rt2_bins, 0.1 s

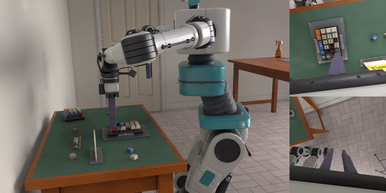R 326 -412 912, 0 0 -100, -9 -100 0, 33. L 374 248 830, 1 0 -100, -33 94 0, 0. Base. Camera 71 1297 1181, 16 -96 -22, -99 -16 -4

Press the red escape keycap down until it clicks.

0 128 128 128 128 128 128 189 129 127 135 127 128 128 193 128 128 128
